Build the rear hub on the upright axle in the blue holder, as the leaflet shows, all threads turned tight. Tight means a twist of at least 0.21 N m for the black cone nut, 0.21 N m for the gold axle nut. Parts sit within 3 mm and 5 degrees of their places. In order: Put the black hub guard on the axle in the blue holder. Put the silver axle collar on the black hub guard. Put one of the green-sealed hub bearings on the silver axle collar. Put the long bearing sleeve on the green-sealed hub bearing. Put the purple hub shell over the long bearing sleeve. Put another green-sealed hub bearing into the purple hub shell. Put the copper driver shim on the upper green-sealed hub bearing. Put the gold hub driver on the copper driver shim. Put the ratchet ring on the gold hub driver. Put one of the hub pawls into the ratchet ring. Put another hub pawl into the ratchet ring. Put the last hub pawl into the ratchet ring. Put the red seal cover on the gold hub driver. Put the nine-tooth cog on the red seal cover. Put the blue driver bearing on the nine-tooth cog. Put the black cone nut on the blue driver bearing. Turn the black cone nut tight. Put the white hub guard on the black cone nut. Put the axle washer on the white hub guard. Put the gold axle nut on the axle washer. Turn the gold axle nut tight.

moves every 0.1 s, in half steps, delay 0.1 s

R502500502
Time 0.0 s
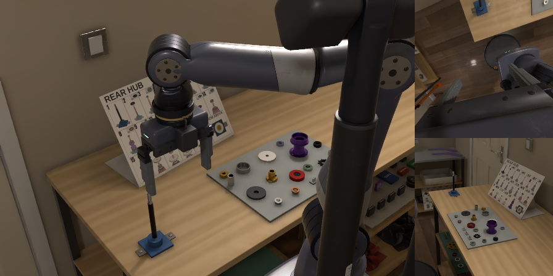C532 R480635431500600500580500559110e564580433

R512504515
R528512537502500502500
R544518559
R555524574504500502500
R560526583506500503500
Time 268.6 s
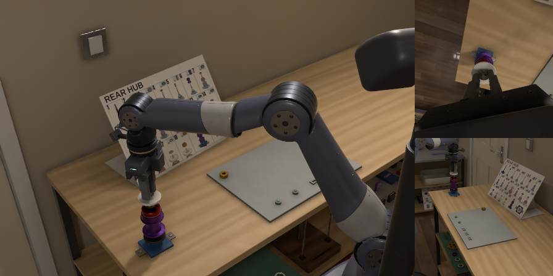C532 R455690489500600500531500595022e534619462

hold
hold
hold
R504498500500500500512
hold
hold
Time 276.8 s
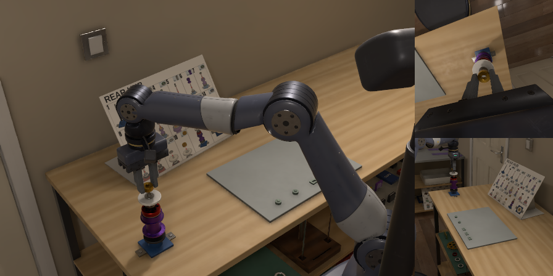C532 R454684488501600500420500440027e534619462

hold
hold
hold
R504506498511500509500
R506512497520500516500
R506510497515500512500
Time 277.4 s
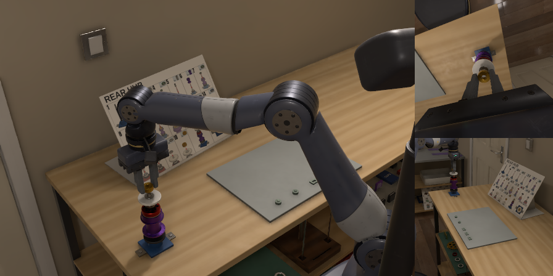C532 R455686488496600505420500440027e538616459

R502506500
R500504504
R499502506498500498500
R502502502489500493500
R502506500481500488500
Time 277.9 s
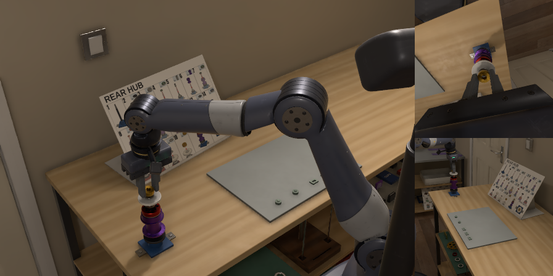C532 R455687488496600506420500440027e536617460

R502506500487500491500
R502500500494500495500
hold
hold
R502500502
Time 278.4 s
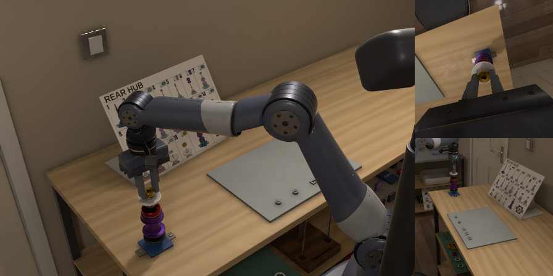C532 R455688488501600499420500440027e534619462

R502502502
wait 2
R502502502502542500500
R502502502502586500500
R502502502500602498500
R502502502500602498500
R502502502502604498500
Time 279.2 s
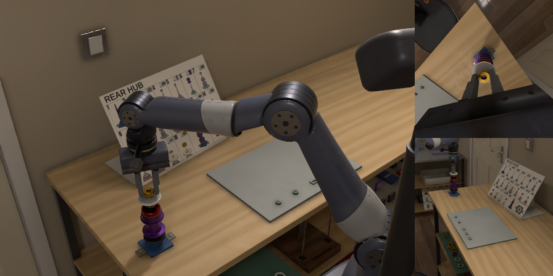C532 R455688488500600499400500505027e533619462

R504502502502606498500
R504502502500606498500
R504502502500604498500
R504502502500604498500
R504502502500604498500
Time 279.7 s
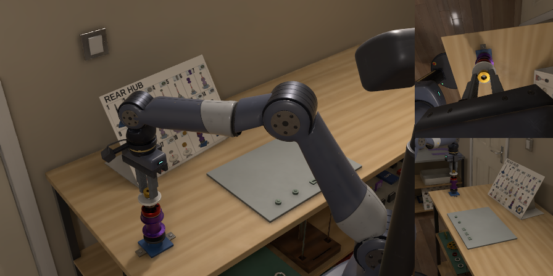C532 R454688488500600499441501580027e534619462

R504502502500604498500
R504502502500604498500
R504502502500604498500
R504502500500604498500
R504500500500604498500
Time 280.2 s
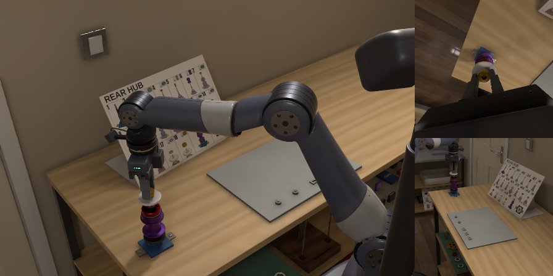C532 R454688488500600499542501591027e534619462

R504500500500604498500
R504500500500604498500
R504500500502602498500
R504500500502604498500
R504500500500604500500
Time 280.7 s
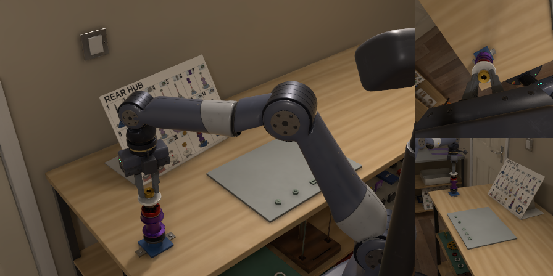C532 R455688488500600499597500525027e534619462

R502500500500602500500
R502500500500604498500
R502500500500604498500
R502500500500604498500
R502500500500602498500
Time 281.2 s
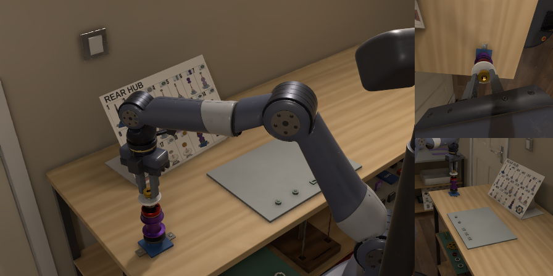C532 R455688488500600499575499434027e534619462

R502500500500602500500
R502500500500602500500
R502498500500596498500
R502498502500560498500
R502498502500520500500
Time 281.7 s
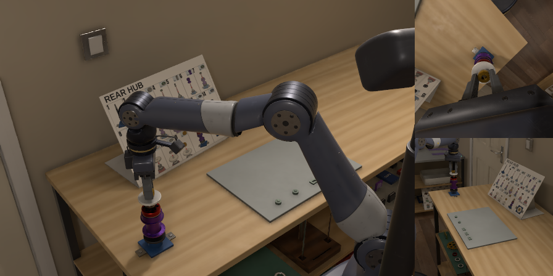C532 R455688488501600499494499400027e533619462

hold
hold
R502498502500500502510
R502498502500500502508
R502498500
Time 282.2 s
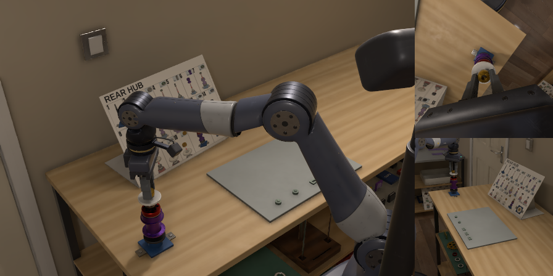C532 R455688489500600499490499401035e534619462

hold
R502498500500474500500
R502498500500430500500
R504500500500400500500
R504498500500392502500
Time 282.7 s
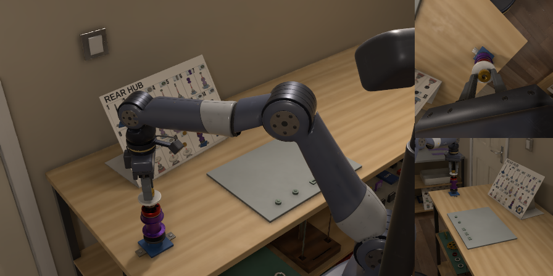C532 R455689489501600499534499406035e533619462

R502498500500392502500
R502498500500390502500
R502498498500390500500
R504498500500390500500
R504498500498390500500
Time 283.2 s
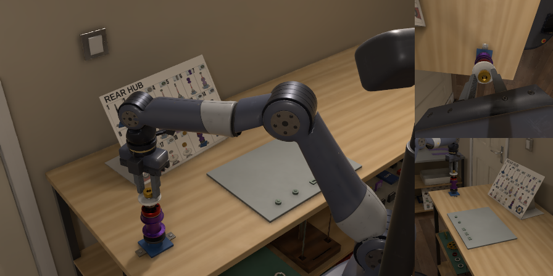C532 R454688488501600500596499472035e533619462

R502498500498390502500
R502498500498390502500
R504498500500390500500
R504498500500390500500
R502498500500392502500
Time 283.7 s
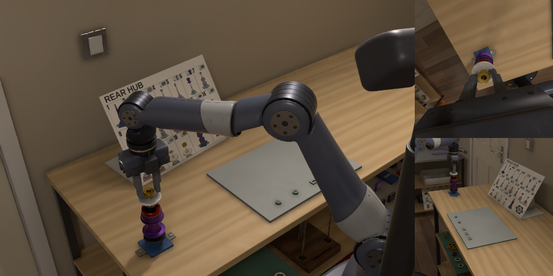C532 R455688489501600499573500569035e533619462

R502498500500390502500
R504498500500390500500
R502500500500392500500
R502500500498392500500
R502498498498388502500
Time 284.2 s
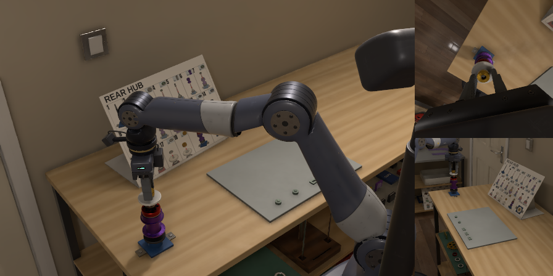C532 R454689489501600499468501595035e533619462

R504498500500390502500
R504498500500390502500
R502498500500390500500
R502498500500392500500
R502498500500390502500
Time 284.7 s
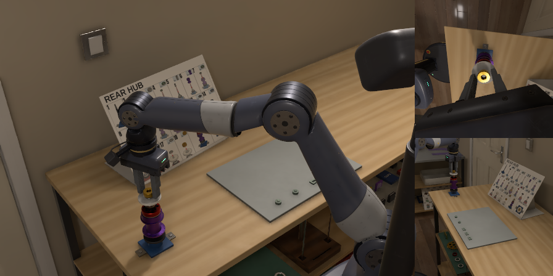C532 R454689489501600499405501530035e533619462

R504498500500390502500
R504498500500390502500
R502498500500390500500
R502498500500392500500
R502498500498414500500
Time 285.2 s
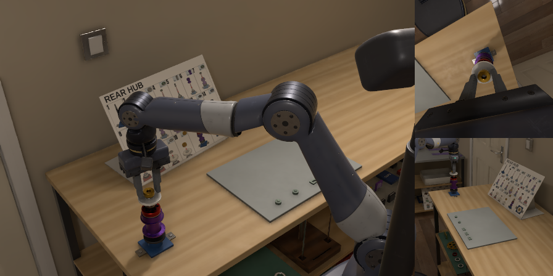C532 R454689489501600500433500426035e533619462

R504498500498460502500
R504498500500490502500
hold
R502498500500500500465
hold
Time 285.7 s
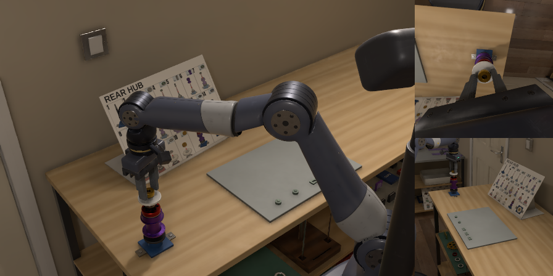C532 R455688489500600499448500415031e534619462

hold
hold
R504498500500526500500
R504498500500570500500
R504498500502598498500
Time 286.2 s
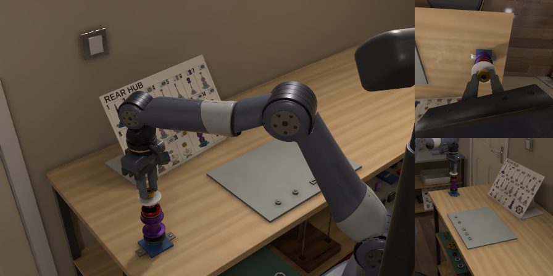C532 R455688488500600499429499430027e534619462

R504498500500608498500
R504498500500610498500
R502498500500610498500
R502500500502610498500
R502500500502608498500
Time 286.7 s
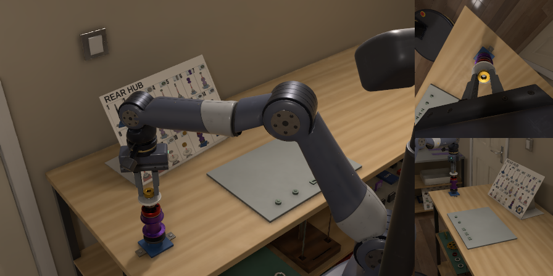C532 R455689488500600499403500525027e534619462

R502500500500610498500
R502498500500610498500
R502498500500610498500
R502498500500612500500
R502500500500608500500
